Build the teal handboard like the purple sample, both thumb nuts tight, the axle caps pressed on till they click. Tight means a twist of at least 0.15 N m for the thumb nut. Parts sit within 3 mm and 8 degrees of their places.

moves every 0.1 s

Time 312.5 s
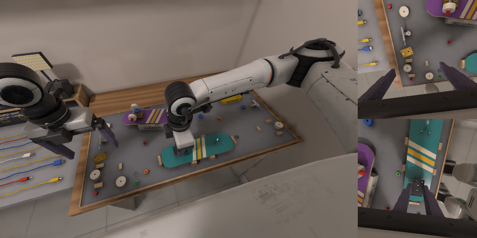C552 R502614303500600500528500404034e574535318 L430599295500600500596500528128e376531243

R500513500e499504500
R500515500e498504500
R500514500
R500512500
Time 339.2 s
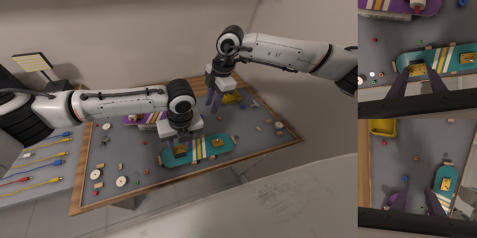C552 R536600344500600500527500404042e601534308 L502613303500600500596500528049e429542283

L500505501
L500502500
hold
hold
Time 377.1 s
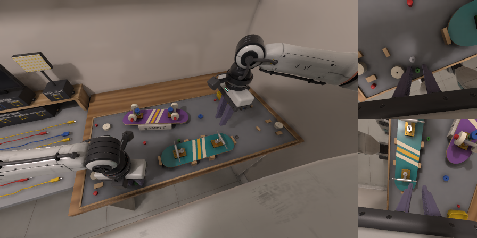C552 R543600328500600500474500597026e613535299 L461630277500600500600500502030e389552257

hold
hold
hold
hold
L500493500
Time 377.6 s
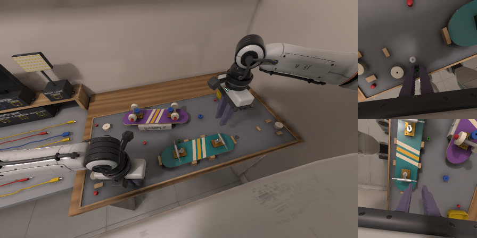C552 R543600328500600500474500597026e613535299 L461630277500600500600500502012e389552257

L502486501500501500500
L510481506500508500500
L520479513500517500500
L528482518500524501500
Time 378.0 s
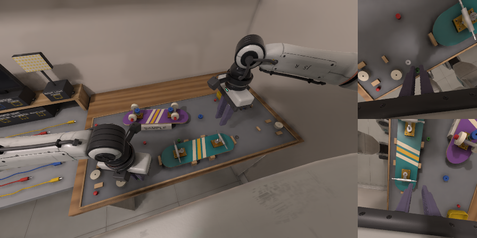C552 R543600328500600500474500597026e613535299 L467621281500600500599500484012e393549262

L533485520500528500500e531487529
L534487520500529500500
L534487521500529500500
L534487521500529499500
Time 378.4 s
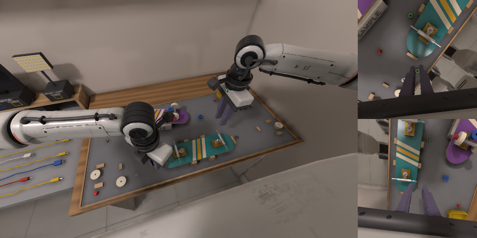C552 R543600328500600500474500597026e613535299 L482616290499600499582500443012e407544274

L534487521500530499500
L534487521501530499500
L534487520501529500500
L532487520501528500500
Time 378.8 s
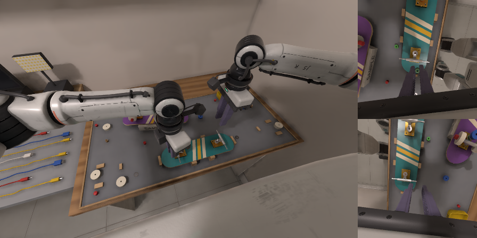C552 R543600328500600500474500597026e613535299 L497610299499600500549500413012e423540282

L529490518501525499500
L519500512501517499500
L509508506501508500500
L503507502500503500500
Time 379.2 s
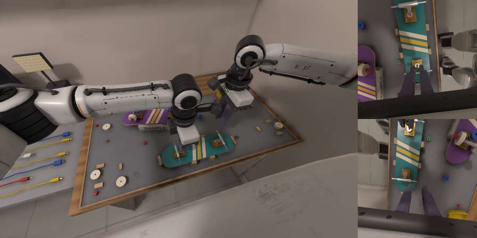C552 R543600328500600500474500597026e613535299 L504610303499600500529500404012e432540284

L501503501
hold
hold
L500502500
L500505500
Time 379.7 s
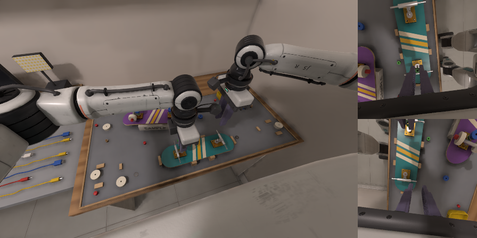C552 R543600328500600500474500597026e613535299 L504611304500600500528500404012e432540284

L500507500
L500508500
L500505500
hold
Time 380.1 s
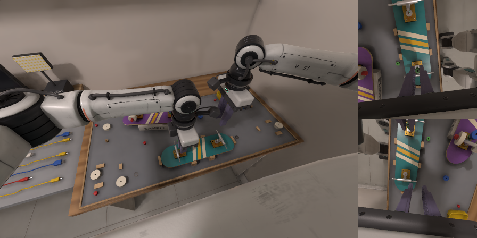C552 R543600328500600500474500597026e613535299 L505614304500600500528500404012e432542284

hold
L500506500
L500511500
L500510500
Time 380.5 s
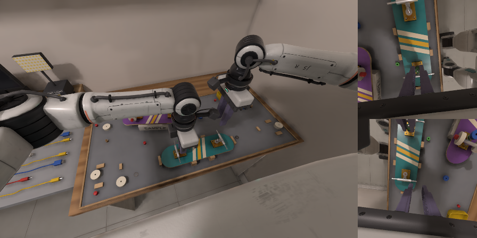C552 R543600328500600500474500597026e613535299 L504616304500600500528500404012e433543284

L500507500
Le499499500
hold
hold
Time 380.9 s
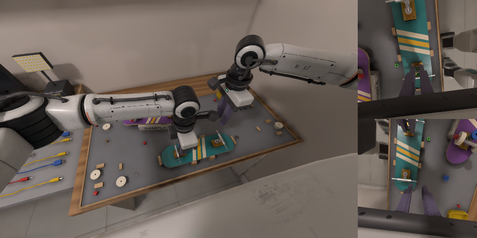C552 R543600328500600500474500597026e613535299 L504618304500600500528500404012e433543284

hold
L500501500500500500515
L500501500500500500510
hold
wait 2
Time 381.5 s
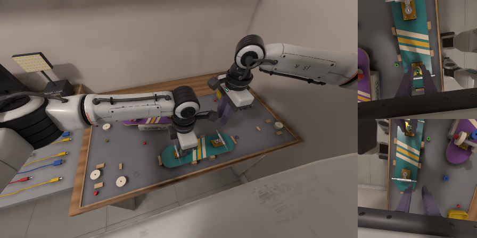C552 R543600328500600500474500597026e613535299 L504618304500600500528500404022e433543283

hold
R497502500500496500504 L500492500
R490505499500488500500 L500479500
R484507498500480500500 L492472500
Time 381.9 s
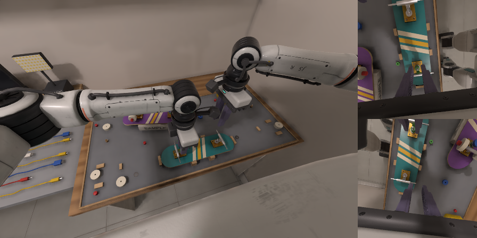C552 R541601327500600500466500594026e611536300 L504614304500600500528500404022e432541284

R479509497500473500500 L477474499
R476511497500470500500 L464481498
R474511497500469500500 L455486498e460489489
R475511497501469500500e480502513 L451489498
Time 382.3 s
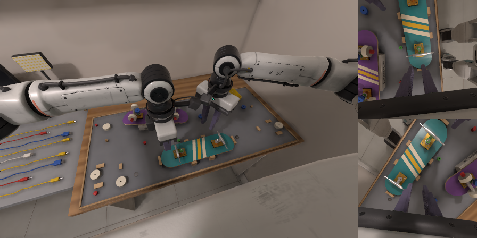C552 R531605326500600499429500570030e603538306 L490604303500600500528500404022e418536281

R476511497501469500500 L451490498
R475510497500469500500 L451490497
R475511496500469500500 L450490497
R475511497500469501500 L452490498
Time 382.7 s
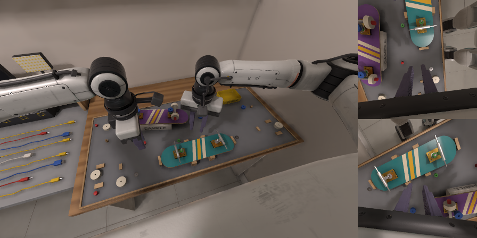C552 R519611324501600500403501523030e593540312 L465600302500600500528500404022e399533271

R476511497500469501500 L454490498
R476511497500469501500 L463496498
R476511497500469500500 L478506499
R476510497501470500500 L491509500
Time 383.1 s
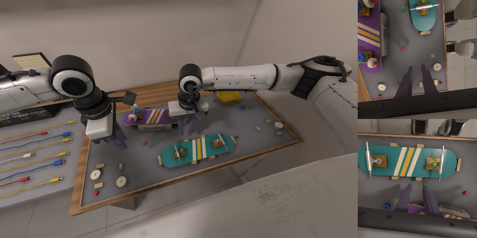C552 R508616323501600500403501476030e583543315 L452599301500600500528500404022e389533261

R477510497501471501500
R482512498500477501500 L500501500
R489515499500486500500
R495512499500493500500
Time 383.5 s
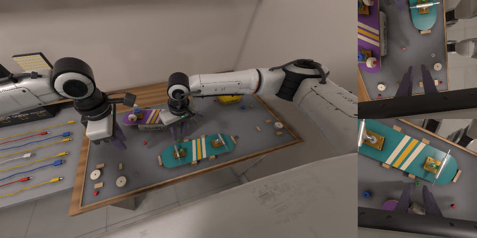C552 R501622322501600500414500448030e575545317 L452600301500600500528500404022e388534261

R499506500
hold
R500500500
hold
R500506500
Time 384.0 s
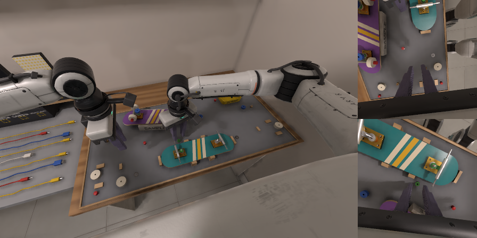C552 R501622322500600500415500448030e575546317 L452600301500600500528500404022e388534261

R500516500
R500520501e499506499
R500516501
R500509500
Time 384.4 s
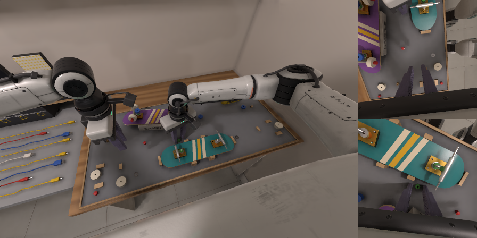C552 R501630322500600500415500448030e574548316 L452600301500600500528500404022e388534261

hold
hold
R500500500500500501476
hold
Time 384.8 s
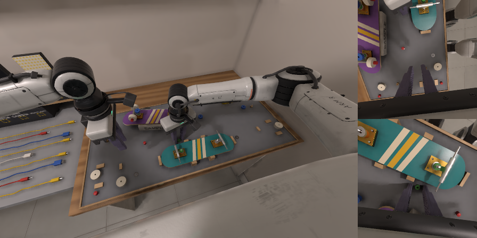C552 R501630322500600500415500448030e575549316 L452600301500600500528500404022e388534261

hold
hold
hold
hold
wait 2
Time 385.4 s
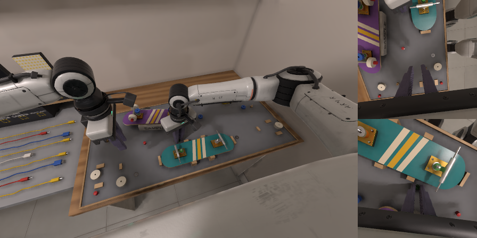C552 R501630322500600500415499448012e575549316 L452600301500600500528500404022e388534261

R500493501
R501485500500499500500
R509475498500492499500
R518468496500484499500
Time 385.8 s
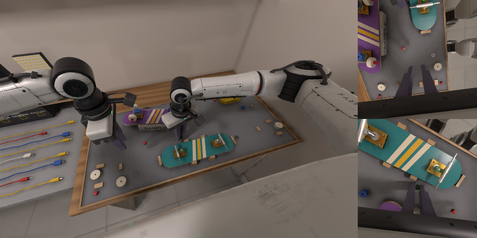C552 R504622322500600500420500440012e577546316 L452600301500600500528500404022e388534261

R525470495500477500500
R530476494500472500500
R532484493499470499500
R532491493499471499500
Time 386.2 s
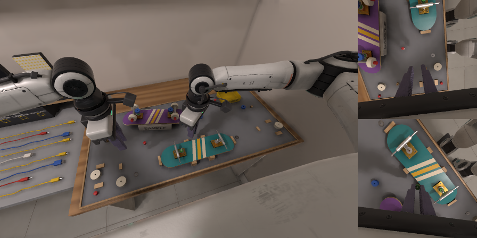C552 R517613319500600500451500413012e590539313 L452600301500600500528500404022e388534261

R531495493499471499500
R531497493500470500500
R531496494500470500500
R531494494500471499500
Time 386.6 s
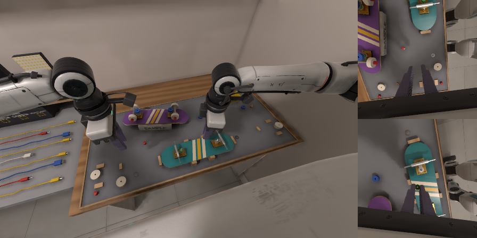C552 R529611317499600500489500401012e603537306 L452600301500600500528500404022e388534261

R530492494500472499500
R527492494500474499500e523491482
R518500496499483500500
R509508498499491500500
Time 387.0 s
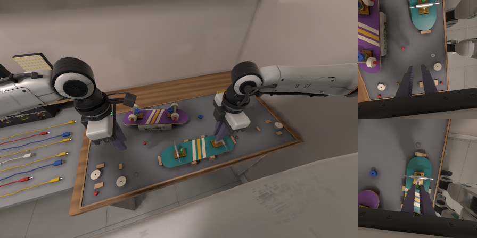C552 R540609314499600500526500404012e613534299 L452600301500600500528500404022e388534261

R504508499
hold
R500500500
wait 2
R499502500
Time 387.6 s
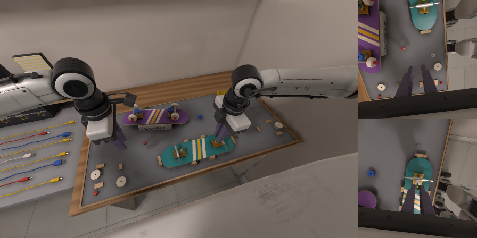C552 R541611314500600500528500404012e614535298 L452600301500600500528500404022e388534261

R499505500
R499507500
R499508500
R500505500
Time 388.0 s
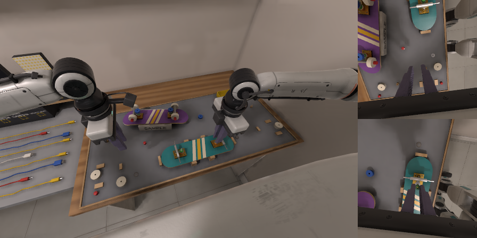C552 R541614314500600500528500404012e613536298 L452600301500600500528500404022e388534261

hold
hold
hold
R500506500
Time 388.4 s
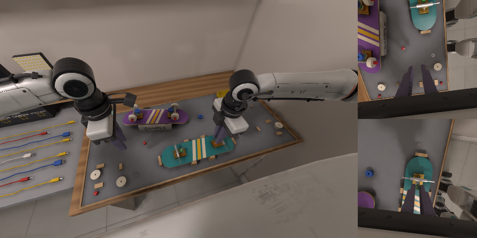C552 R541614314500600500528500404012e614536298 L452600301500600500528500404022e388534261

R500511500
R500510500
R500507500
hold
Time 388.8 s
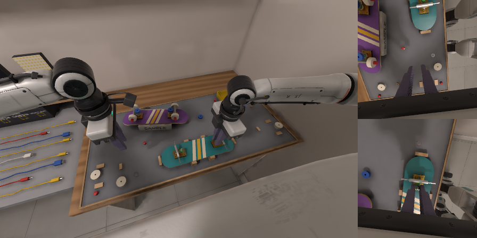C552 R541618314500600500528500404012e613538299 L452600301500600500528500404022e388534261

R500501500
hold
hold
R500501500500500500515
R500501500500500500510
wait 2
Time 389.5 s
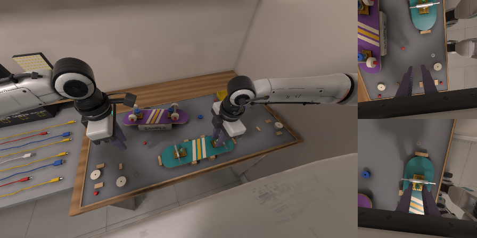C552 R541618314500600500528500404027e613538299 L452600301500600500528500404022e388534261

hold
hold
R500492500 L502505496500500500512
R500479500 L505513489
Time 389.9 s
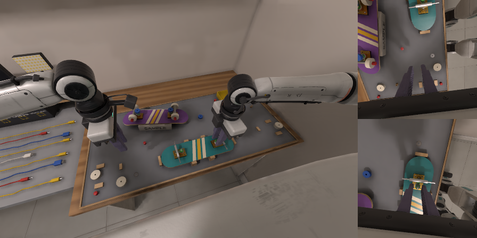C552 R541616314500600500528500404022e613537298 L453602300500600500528500404022e388534261

R499471507 L508523481
R496471521 L512530475
R494476534 L513533473e501515499
R493480543e485489514 L513533474
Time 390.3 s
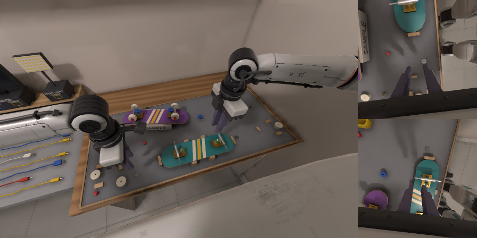C552 R539604325500600500528500404022e611533301 L457615289500600500528500404034e388540260

R492482546 L510529479
R492483545 L505523488
R494490536 L502514496
R497502522 L500506500
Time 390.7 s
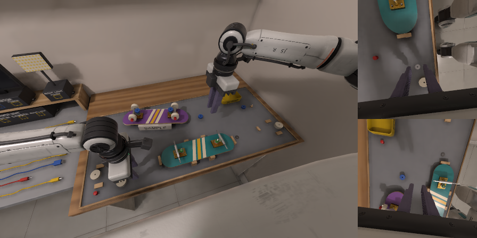C552 R536598342500600499528499404022e603530307 L460623284500600500528500404034e390546260

R499507510 L500501500
hold
hold
R500501500
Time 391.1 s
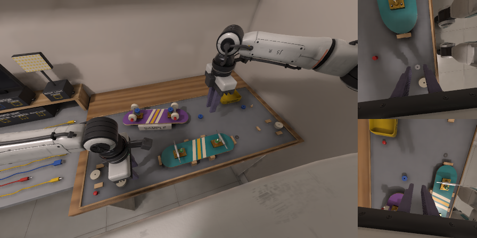C552 R536600344500600500528500404022e601531308 L460623284500600500528500404034e389546260

hold
hold
L499511500
L499521499
